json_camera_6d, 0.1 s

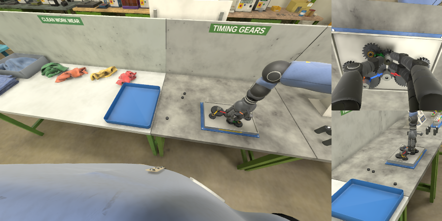R 459 51 748, 1 58 81, -99 -13 10, 14, tips 0 -19 176, 15 18 177, -15 18 178. Base. Camera 716, -1 -59 -81
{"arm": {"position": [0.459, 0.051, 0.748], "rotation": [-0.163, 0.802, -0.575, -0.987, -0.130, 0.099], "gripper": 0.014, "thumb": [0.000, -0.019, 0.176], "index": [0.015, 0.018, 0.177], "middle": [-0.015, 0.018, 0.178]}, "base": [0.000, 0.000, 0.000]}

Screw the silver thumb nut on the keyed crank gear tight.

{"arm": {"position": [0.458, 0.051, 0.748], "rotation": [-0.543, 0.683, -0.488, -0.840, -0.439, 0.320], "gripper": 0.000, "thumb": [0.000, 0.010, 0.161], "index": [0.015, -0.006, 0.168], "middle": [-0.015, -0.006, 0.167]}, "base": [0.000, 0.000, 0.000]}
